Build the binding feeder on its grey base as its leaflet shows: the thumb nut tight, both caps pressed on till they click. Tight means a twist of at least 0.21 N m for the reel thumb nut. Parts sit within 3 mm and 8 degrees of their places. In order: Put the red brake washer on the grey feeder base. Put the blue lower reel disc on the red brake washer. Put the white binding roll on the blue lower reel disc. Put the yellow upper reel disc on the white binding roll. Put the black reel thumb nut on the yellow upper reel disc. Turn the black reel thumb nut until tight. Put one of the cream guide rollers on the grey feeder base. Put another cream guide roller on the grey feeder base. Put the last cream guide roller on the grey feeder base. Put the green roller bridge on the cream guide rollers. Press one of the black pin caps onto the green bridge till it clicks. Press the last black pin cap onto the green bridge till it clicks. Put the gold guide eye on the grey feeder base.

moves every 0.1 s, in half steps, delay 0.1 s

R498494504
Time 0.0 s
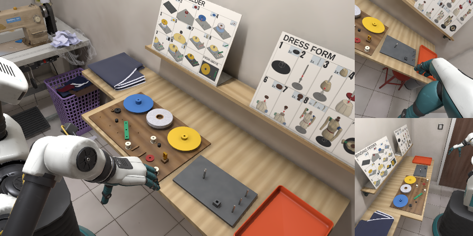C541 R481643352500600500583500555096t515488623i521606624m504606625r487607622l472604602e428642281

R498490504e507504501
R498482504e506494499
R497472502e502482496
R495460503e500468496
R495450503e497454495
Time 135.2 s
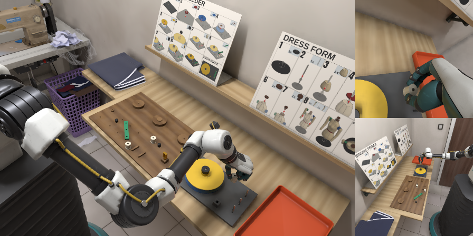C541 R569695406499600500599501515015t515529624i524558625m507561625r490541559l479541553e485651347

R548540487
R519548496
R501538502499498498500
hold
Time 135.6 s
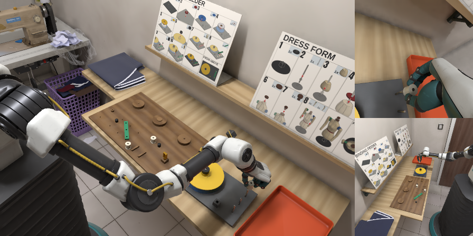C541 R581701402499600500598501518015t515529624i524559625m507561625r490541559l479541553e487652357

hold
R496498500
hold
hold
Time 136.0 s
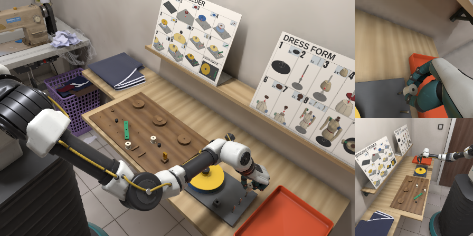C541 R581704403499600500598501519015t515529624i524559625m507561625r490541559l479541553e486654358

hold
R496494500
hold
hold
hold
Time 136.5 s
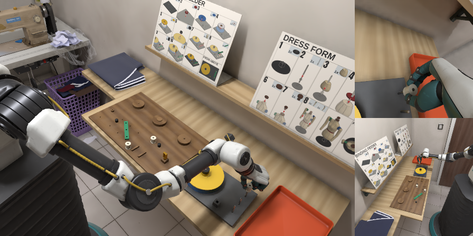C541 R581704403499600500598501519015t515529624i524558625m507561625r490541559l479541553e486654358

R498498501
hold
R499500503502500499500
R499500503
hold
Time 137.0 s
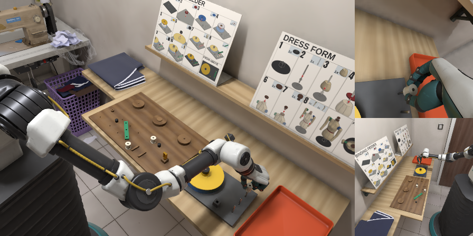C541 R581704403500600500598500519015t515529624i524559625m507561625r490541559l479541553e486654358

R497500502
R496502500
R496504500
R497504499
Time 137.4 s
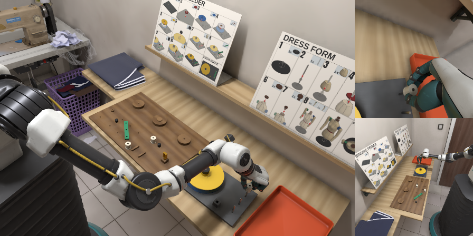C541 R581705403500600500598500519015t515529624i524558625m507561625r490541559l479541553e486654359

R497504499
R498502501
hold
hold
